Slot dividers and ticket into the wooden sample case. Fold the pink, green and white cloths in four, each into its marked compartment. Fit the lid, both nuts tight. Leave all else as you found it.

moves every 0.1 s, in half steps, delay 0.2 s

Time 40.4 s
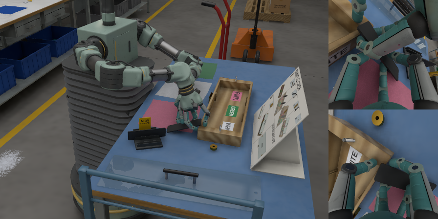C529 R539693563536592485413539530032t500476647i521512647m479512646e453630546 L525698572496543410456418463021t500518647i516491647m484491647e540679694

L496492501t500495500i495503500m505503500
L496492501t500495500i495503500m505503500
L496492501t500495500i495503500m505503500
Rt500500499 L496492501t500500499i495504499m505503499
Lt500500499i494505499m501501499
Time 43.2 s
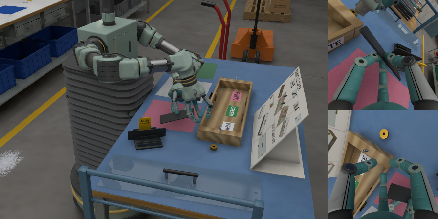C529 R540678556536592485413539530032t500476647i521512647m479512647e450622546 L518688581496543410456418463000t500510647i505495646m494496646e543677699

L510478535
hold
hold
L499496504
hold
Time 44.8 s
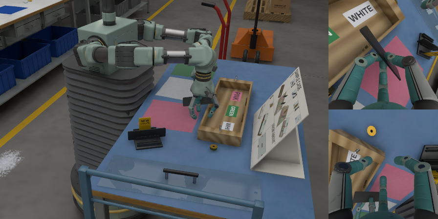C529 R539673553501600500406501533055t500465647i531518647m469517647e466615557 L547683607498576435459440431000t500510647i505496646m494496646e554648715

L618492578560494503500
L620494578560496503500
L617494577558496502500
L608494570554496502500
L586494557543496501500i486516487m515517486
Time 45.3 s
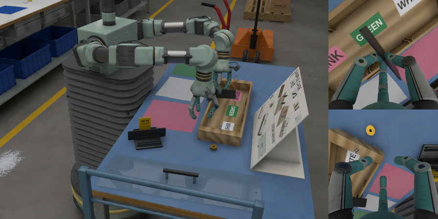C529 R539673553500600500406500533055t500465647i531518647m469518647e467615558 L572683624497596473464473411000t500510647i505496646m494496646e553630710

L562494542533496499500
L534496525
L516496515510500498500
Lt499479487i486515488
L499498504
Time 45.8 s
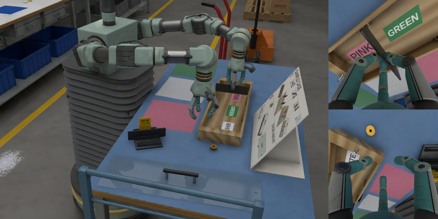C529 R539673553500600500406500533055t500465647i531518647m469518647e467615558 L587682635497600498466497406000t500510647i505496646m494496646e548623695

hold
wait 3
L495498503
hold
L495498503i487516488m514517487
hold
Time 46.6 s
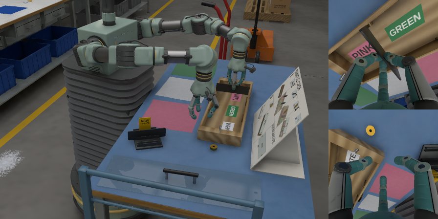C529 R539673553500600500406500533055t500465647i531518647m469518647e467615558 L588682635497600499466498406000t500510647i505496646m494496646e548623694

hold
L497498503
L497502503
L497504503
L497508503500500502500
L497510503t499478486i488516488
L496512501
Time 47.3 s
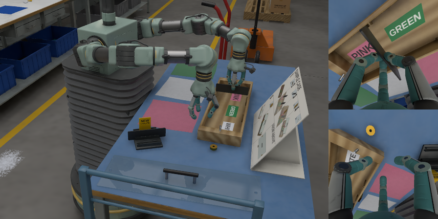C529 R539673553500600500406500533055t500465647i531518647m469518647e467615558 L588683635497600499466498406000t500510647i505496646m494496646e548623694

L496514501
L497514503
L497512503
L497512503t499478486i488516489m513518487
L497512503
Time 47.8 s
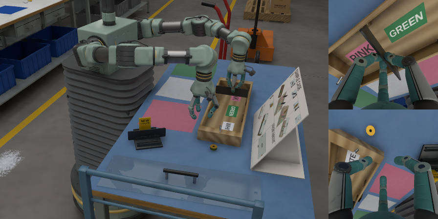C529 R539673553500600500406500533055t500465647i531518647m469518647e467615558 L587686635496600499466498406000t500510647i505496646m494496646e548625693

L497512503
L497512503
L497512503
L497512503
L497512503
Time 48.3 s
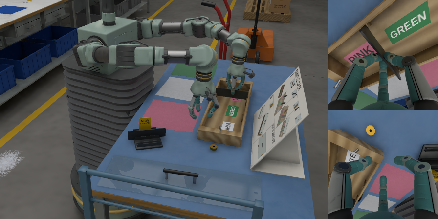C529 R539673553500600500406500533055t500465647i531518647m469518647e467615558 L587689635496600499466498406000t500510647i505496646m494496646e549626693

L497512503
L497512503
L498512502t499478486i489516489m513517488
L498512502
L498512500
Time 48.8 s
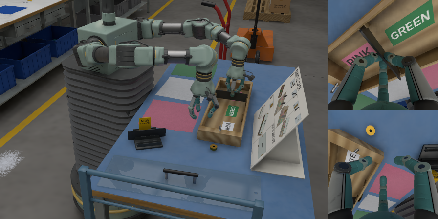C529 R539673553500600500406500533055t500465647i531518647m469518647e467615558 L587693635496600499466498406000t500510647i506496646m494496646e549629694

L496514501
L497514503
L495512503
L497510503
L497508503
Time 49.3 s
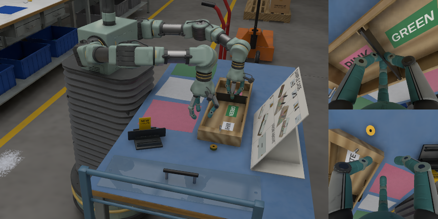C529 R539673553500600500406500533055t500465647i531518647m469518647e467615558 L588696635496600499466498406000t500510647i506496646m494496646e549630693

Lt499478486i490517490
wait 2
Lt499480488i489512491m514512490
L498500502t500490495i495506496m506507496
Lt500501500i501500500m499500500
L497500503t500502500i502500500m498500500
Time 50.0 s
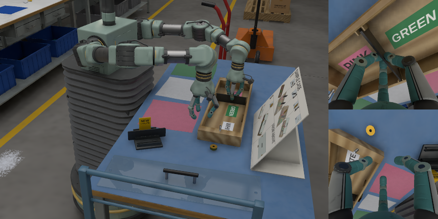C529 R538673553500600500406500533055t500465647i531518647m469518647e467615558 L587697635496600499466498406000t500510647i506496646m494496646e549631694

L497500503t500503500i503499500m497499500
Lt500503500i504499500m497499500
Lt500509500i511495500m490495500
Lt500512500i515493500m487493500
Lt500509499i511494500m490494500
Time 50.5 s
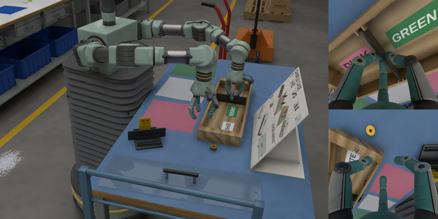C529 R539673553500600500406500533055t500465647i531518647m469518647e467615558 L587697635496600499466498406008t500514647i509494646m491494646e549631694

Li506497500
hold
L498494502
hold
L497496503
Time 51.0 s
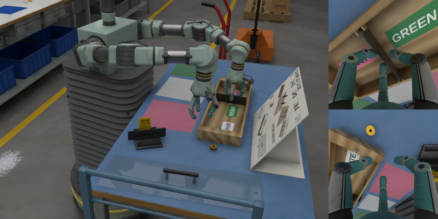C529 R538673553500600500406500533055t500465647i531518647m469518647e467615558 L587697635496600499466498406032t500524646i521488646m480488646e549631694

hold
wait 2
R480500504502510498500t500509500i493496500m507496500 L497494503
R460502505503520495500t500512500i490494500m511494500 L498488502
R423506505507540492500t500506500i495497500m505497500 L499476504
R392510503508554490500t500505498i494497498m506497498 L498460502
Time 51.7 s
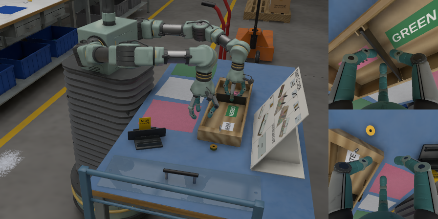C529 R538673553500600500406500534053t500466647i530517647m470517647e467615558 L587697635496600499466498406032t500524646i521488646m480488646e549631694

R368516505512568487500t500502500i497498500m503498500 L497438503
R356518507513574485500t500504499i496498499m504498499 L497416503t500505500i505497500m495497500
R351518510515578484500t500506499i493496498m507496498 L498398502t500511500i510494500m490494500
R351518512515578484500t500501500i499499500m501500500 L499392504
R355518511513576487500t500502499i497498499m503498499 L497406505
